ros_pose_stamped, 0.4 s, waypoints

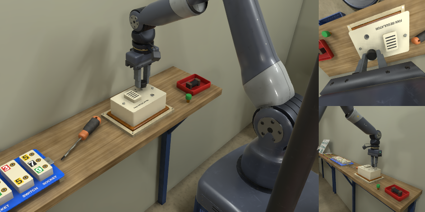R 559 40 108, 1 0 -100, -12 99 0, 29. Base. Camera -242 671 720, 61 -55 -57, -64 -76 4
pose: {position: {x: 0.5594, y: 0.0395, z: 0.1077}, orientation: {x: -0.063, y: 0.998, z: 0.001, w: 0.004}}
gripper: {position: 0.0287}
base: {forward: 0.0000, left: 0.0000, turn_left: 0.000}

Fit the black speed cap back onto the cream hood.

pose: {position: {x: 0.5593, y: 0.0400, z: 0.1053}, orientation: {x: -0.062, y: 0.998, z: 0.001, w: 0.006}}
gripper: {position: 0.0000}
base: {forward: 0.0008, left: 0.0001, turn_left: 0.000}
